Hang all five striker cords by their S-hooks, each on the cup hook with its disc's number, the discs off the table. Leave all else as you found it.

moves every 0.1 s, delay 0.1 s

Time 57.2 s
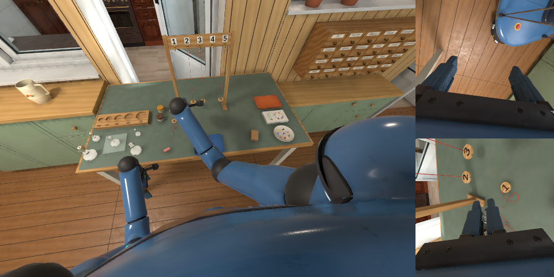C557 R472650399505576565534560428013e515638302 L419701301506598483535482408094e441652235

R506451518501529529500
R504451517501529528500
R502452516501528528500
R500451515501527528500
R499451514500527527500
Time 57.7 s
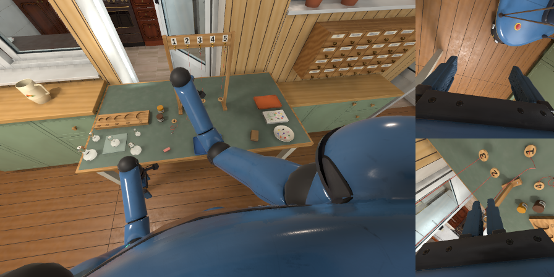C557 R475620410499575566452558434013e510625317 L419701301506598483535483408094e441652235

R498453511499526526500
R495456509499525526500
R492461509499524525500
R490467509499523524500
R488473512499520522500
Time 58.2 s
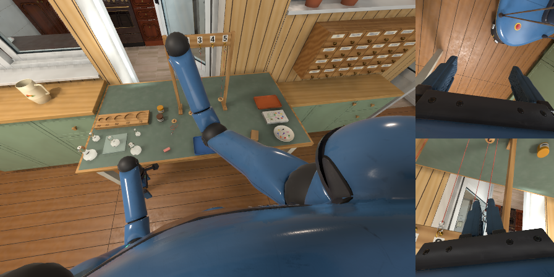C557 R472599415495575566410525465013e506612326 L419701301506598483535483408094e441652235

R486479516499517518500
R488486517499512512500
R491492514500506507500
R495496508
R499498502500501501500
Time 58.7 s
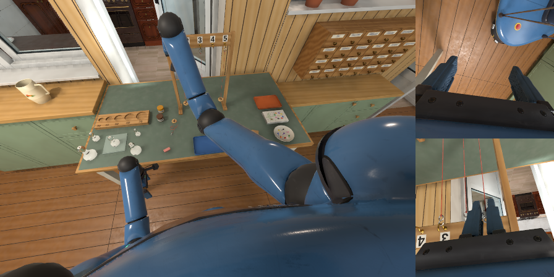C557 R466591423492574567401501487013e502600332 L419701301506598483535482408094e441652235

hold
hold
hold
R500500500
hold
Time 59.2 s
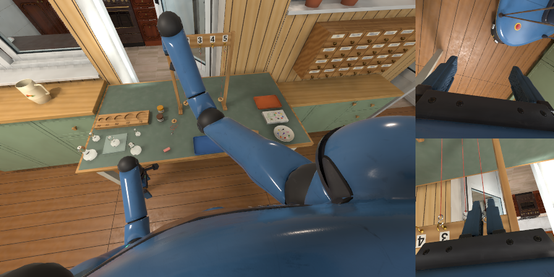C557 R466591423492574567401501488013e502600332 L419701301506598483535483408094e441652235

hold
hold
hold
hold
hold
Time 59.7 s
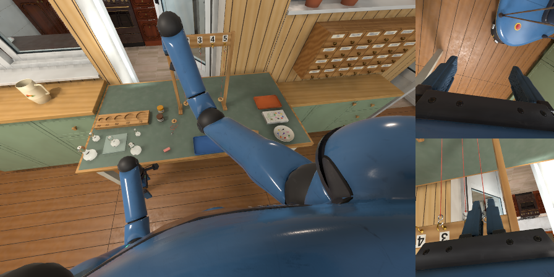C557 R466591423492574567401501488013e502600332 L419701301506598483535483408094e441652235

hold
hold
hold
hold
R499502506
